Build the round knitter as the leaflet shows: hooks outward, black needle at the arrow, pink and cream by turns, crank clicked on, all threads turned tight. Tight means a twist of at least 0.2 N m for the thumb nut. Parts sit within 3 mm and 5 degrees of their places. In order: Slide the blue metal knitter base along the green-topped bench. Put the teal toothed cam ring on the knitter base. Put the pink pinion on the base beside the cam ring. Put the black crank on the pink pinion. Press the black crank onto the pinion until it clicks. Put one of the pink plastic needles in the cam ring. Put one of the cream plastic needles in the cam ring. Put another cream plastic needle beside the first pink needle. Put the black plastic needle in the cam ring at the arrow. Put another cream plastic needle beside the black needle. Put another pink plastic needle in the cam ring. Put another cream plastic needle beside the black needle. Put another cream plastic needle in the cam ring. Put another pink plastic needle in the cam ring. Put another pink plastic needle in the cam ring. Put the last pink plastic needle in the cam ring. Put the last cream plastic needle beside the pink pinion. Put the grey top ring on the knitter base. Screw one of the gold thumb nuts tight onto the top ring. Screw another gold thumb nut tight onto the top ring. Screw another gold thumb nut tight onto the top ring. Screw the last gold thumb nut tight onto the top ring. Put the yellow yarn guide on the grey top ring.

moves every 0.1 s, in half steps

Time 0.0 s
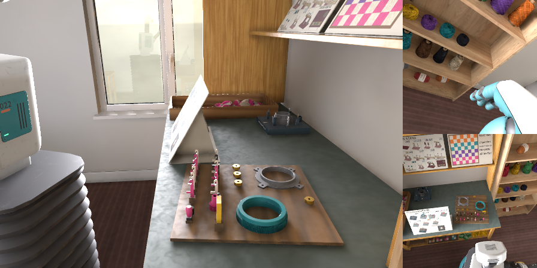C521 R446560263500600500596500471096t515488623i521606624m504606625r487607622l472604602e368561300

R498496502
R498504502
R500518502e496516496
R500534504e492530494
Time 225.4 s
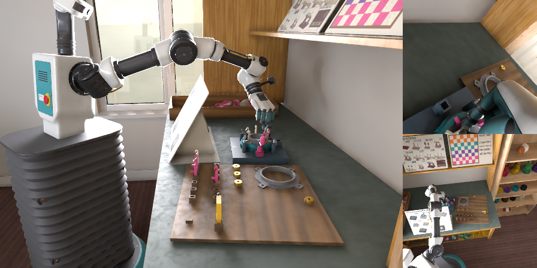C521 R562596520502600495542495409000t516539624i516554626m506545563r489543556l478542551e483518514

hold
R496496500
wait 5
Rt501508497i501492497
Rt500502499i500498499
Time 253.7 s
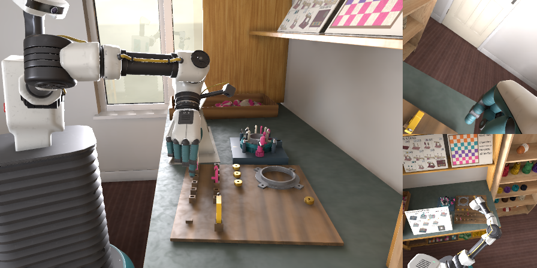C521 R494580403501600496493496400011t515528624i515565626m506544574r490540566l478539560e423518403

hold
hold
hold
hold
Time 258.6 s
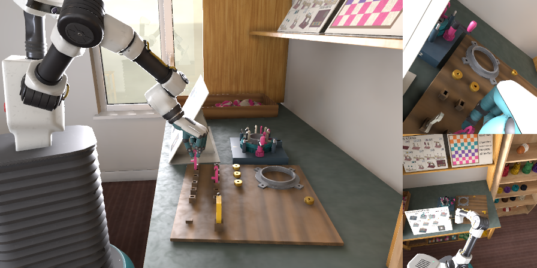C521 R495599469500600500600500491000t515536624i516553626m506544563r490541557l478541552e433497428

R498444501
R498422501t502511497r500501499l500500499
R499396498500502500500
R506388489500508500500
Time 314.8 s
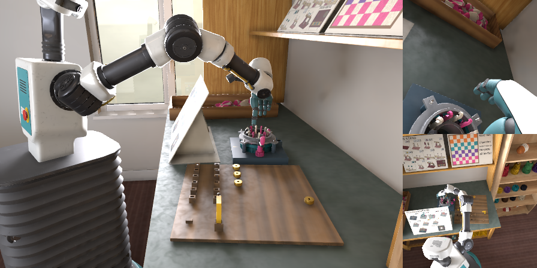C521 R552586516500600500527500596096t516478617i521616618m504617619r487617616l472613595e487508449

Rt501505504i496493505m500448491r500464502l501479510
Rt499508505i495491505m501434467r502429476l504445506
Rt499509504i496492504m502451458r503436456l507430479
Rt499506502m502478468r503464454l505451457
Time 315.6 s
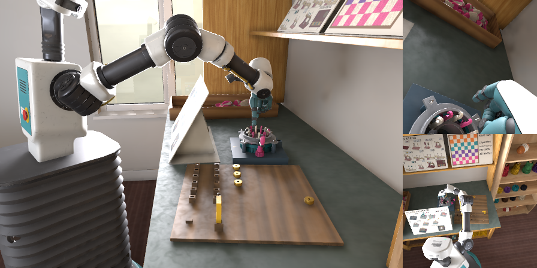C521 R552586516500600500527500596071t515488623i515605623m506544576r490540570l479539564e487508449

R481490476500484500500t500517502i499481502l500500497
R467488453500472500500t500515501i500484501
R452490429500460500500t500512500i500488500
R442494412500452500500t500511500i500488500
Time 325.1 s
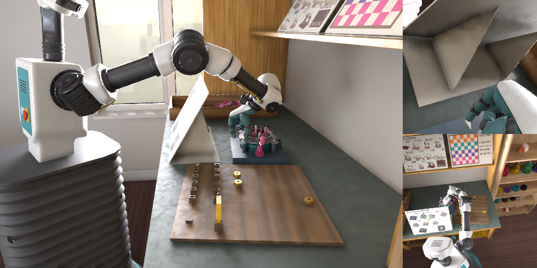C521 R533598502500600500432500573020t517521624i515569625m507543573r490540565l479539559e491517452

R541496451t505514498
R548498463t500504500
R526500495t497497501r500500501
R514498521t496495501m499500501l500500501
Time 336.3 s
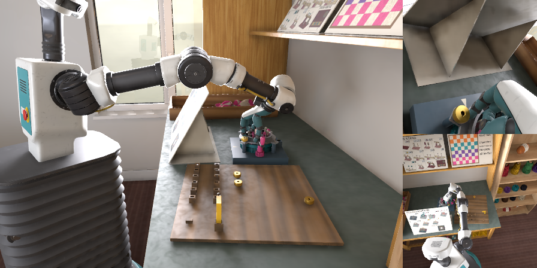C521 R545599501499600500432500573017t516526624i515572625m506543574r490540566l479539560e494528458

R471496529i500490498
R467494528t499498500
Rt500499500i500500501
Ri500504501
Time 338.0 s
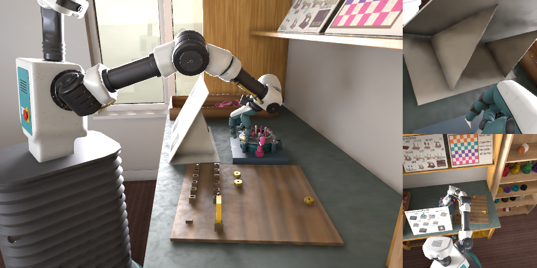C521 R534599503500600500432500573024t516517625i515569625m506543574r490540566l479539560e491517452

R541496451t504514498
R546500463t500504500
R524500495t497497500
R514498521t496494501
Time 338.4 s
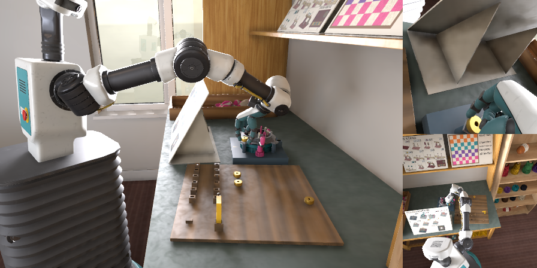C521 R540599497499600500432499573015t518529624i516574626m506543574r490540566l479539560e493523452

R523496528i499495500
R530498519i498493499
R524498514i498490499
R485498530i500489498
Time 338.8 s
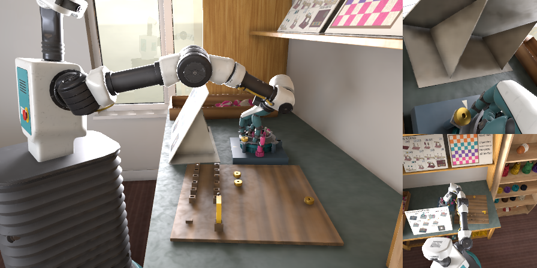C521 R545599501499600500432500573019t516524624i514574626m506543574r490540566l479539560e494528458

R449496550i501490499
R446492538i500495499
R466494504i500501500
R478496480i500504500
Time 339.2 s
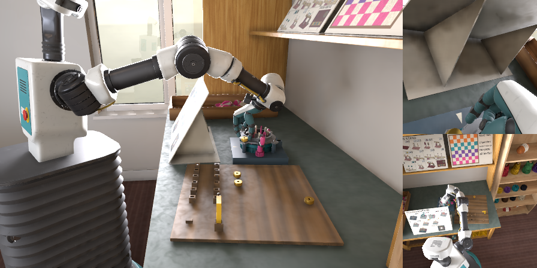C521 R538599507500600500432500573022t511517625i515566625m506543574r490540566l479539560e492521457

R475498475t504508499i500504501
R468496481t507509499
R466496488t511511499
R486496481t514514499
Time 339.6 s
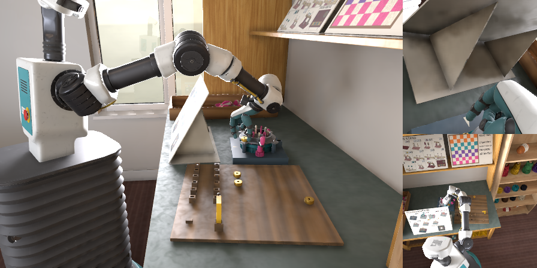C521 R535599503501600500432500573028t509513625i515570626m506543574r490540566l479539560e491517452

R509496475500500500500t512518499
R529496487500494500500t505513498
R529500505500488500500t498499500
R518498514500486500500t495494501
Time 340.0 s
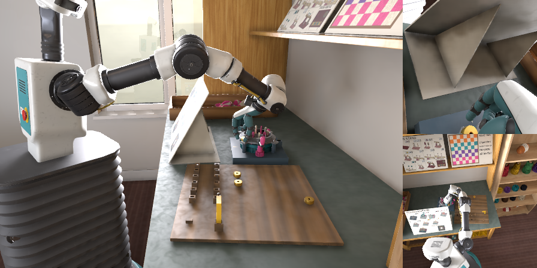C521 R538599501500600500429500571011t521531623i515570626m506543574r490540566l479539560e492521454

R505496508500490500500t494493501
R496494500500494500500t495496501
Rt498498500
hold
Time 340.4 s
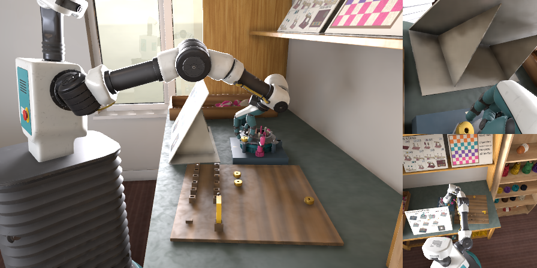C521 R539599502500600500426500567018t514523625i515570626m506543574r490540566l479539560e493523457

Rt501500500
hold
Rt501512500i501488500
R498498500t500505499i500494499
Rt500504500i500495500
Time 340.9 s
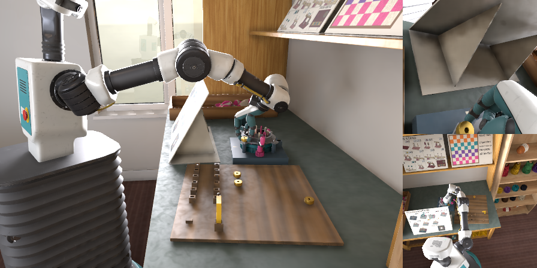C521 R539599502500600500426500567011t515527625i515565626m506543574r490540566l479539560e493523457

Rt500505499i501493498
Rt501512497i502486496m500500498r500501498l500500498
Rt501519494i503479493m501500497r500500497
Rt501520494i503479493l501500497
Rt501519494m500500497r500500497
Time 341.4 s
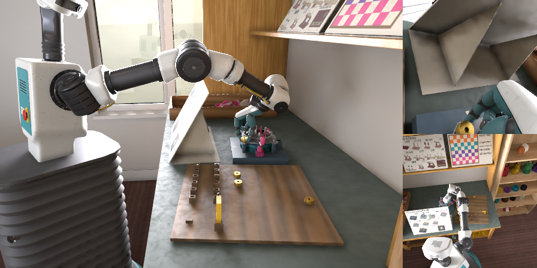C521 R539599502500600500426500567009t516529624i515564626m507544572r490540563l479539557e493523457

Rm500500497r500500497l501501497
R496496500500502500500m500500497r500500497
R496496500500514500500m500500497r500500497l500500498
R496496500500528500500m500500497r500501497l500500498
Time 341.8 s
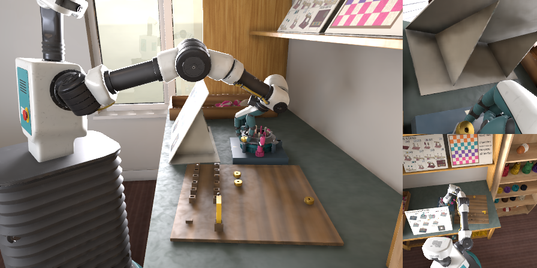C521 R539599502500600500428500569009t516529624i515563626m507544568r490540560l479540554e493523456

R496496500500536498500
R498496500500536498500m500500497r500501498l500501498
R498496500500536500500
R498496500500536500500
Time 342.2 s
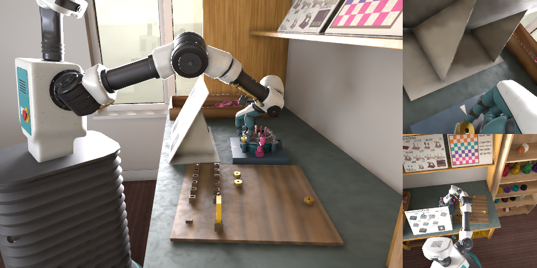C521 R539599502500600500446500584009t513529624i516563626m507544565r490541557l479541552e491519450

R498496500500530500500t505519494m500501498r499501499l500501499
R498496500500520500500
R498496500500514500500
R496496500500496500500t508519494r500501499
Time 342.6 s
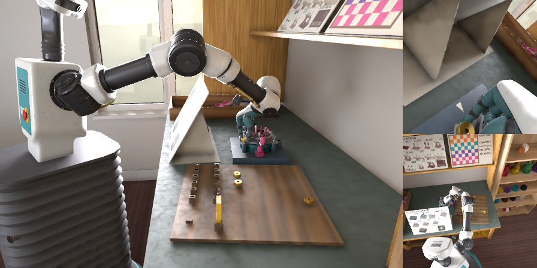C521 R539599502500600500461500592009t511529624i516563626m507545563r490542557l478542551e490517445

hold
hold
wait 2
Rt505512497i501489496
R496496500500496500500t501502500i500498500
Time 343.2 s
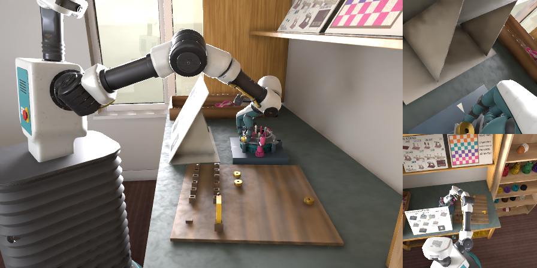C521 R539599502500600500456500590010t512529624i516563626m507545563r490543556l478542551e491517446

R496496498500478498500t500498500i500502500
R498496498500460498500t500496500i500504500
R498496500500448498500t501495500i500506500m500500502r500499501l500499501
R498496500500448500500t502496500i500506499m500499506r500497503l500500503
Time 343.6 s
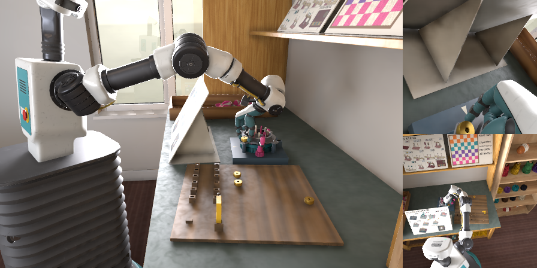C521 R539599502500600500441500581015t512526624i516566626m507545563r490543556l478542551e492520452

R496496500500464500500t502499500i499503500r500498506l500499503
Rt502500500m500500506l501497504
Rm500500506r500500503l501498505
Ri500499500r500500502l500500503
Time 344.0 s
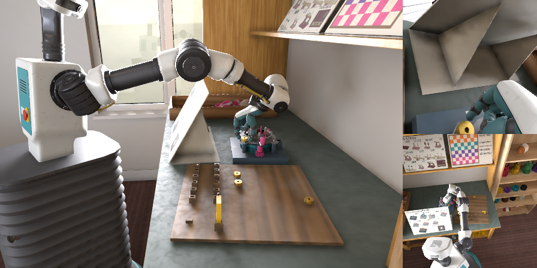C521 R539599502500600500426500567019t514523624i515571626m507544571r490540562l479539556e493523457

Rr500500502l500501503
Rt501512500i501488500m499500502r500500504l500500502
Rt501510498i501489497m499500500r500500502l501500501
Rt500503500i500495499m500500501r500500502l501500501
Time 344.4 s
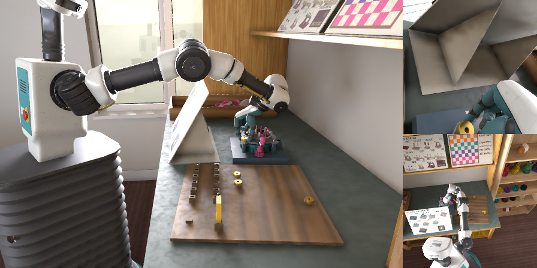C521 R539599502500600500426500567011t515528625i515565626m506544574r490540565l478539559e493523457

Rt501511497i502486496m500500499r500501500l501500500
Rt503528490i505471489m500500497r500501498l500500498
Rt505542480i508459478r500500497
Rt505542479i509459477m500500497r500500497l501500497
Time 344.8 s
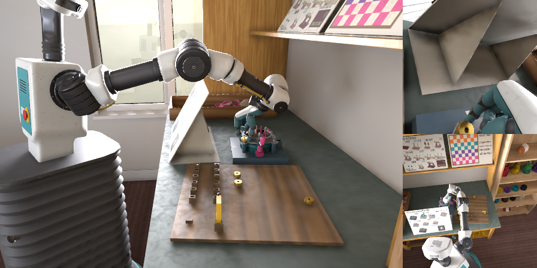C521 R539599502500600500426500568009t515529624i515563625m506544572r490541564l479540558e493523457

Rm500500497r500500497
Rm500500497r500500497l501501498
Ri509459476m500500497r500500497l500500498
Rm500500497r500500497l500500498
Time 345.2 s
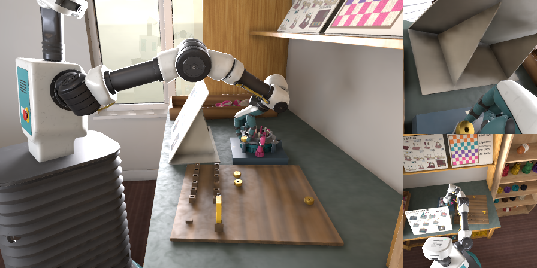C521 R539599502500600500426500568008t516530624i515563625m506544568r490540560l479540555e493523457

hold
R496496500500508500500m500500497r500501497l500501498
R496496500500518500500
R496496498500524500500
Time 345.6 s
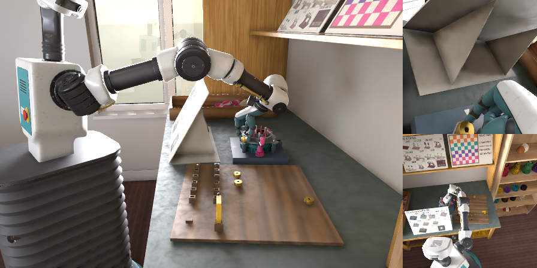C521 R539599502500600500432500573008t515530624i515563625m506544565r490541557l479541552e493522455

R496496498500524500500m500501498r499501499l500501498
R496496500500524498500
R496496500500522498500
R498496500500516500500r500502499
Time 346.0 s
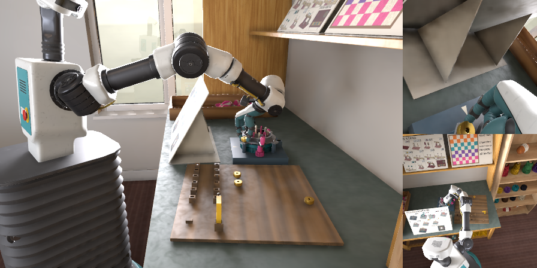C521 R539599502500600500443500583008t511530624i516563625m506545563r490542556l478542551e492519450

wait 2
Rt510541479i508459477
hold
R498496500500504498500
R498496500500512498500
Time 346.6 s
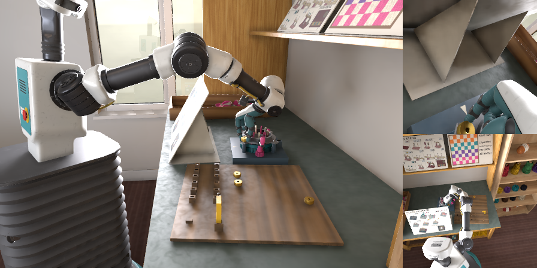C521 R539599502500600500446500584008t512530624i516563625m506545563r490543556l478542551e491519450

R498496500500520498500
R498496500500524500500
R498496500500526500500t512541479
R498496500500526500500
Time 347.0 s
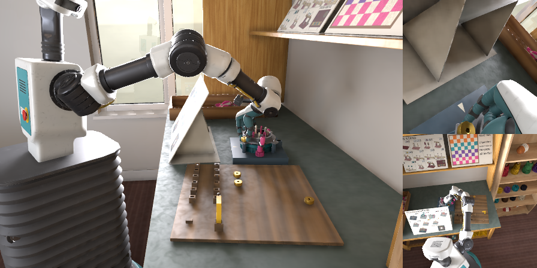C521 R539599502500600500458500591008t509531623i517563625m506545563r490543556l478542551e490517446

R498496500500520498500
hold
Rt515541479
hold
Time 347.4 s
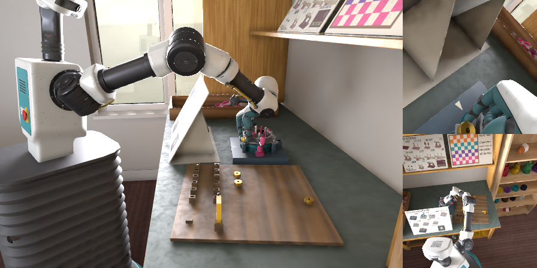C521 R539599502500600500466500594008t509531623i517563625m506545563r490543556l478542551e490516443

hold
R498496500500508500500
R498496500500516500500
R498496500500520500500t515541478i508460477
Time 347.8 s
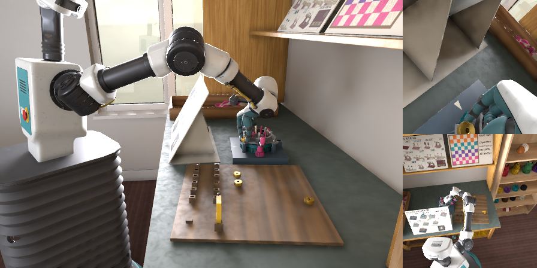C521 R539599502500600500470500595008t511530624i517563625m506545563r490543556l478542551e489516442

R498496500500520500500
R498496500500520500500
R498496500500520498500
hold
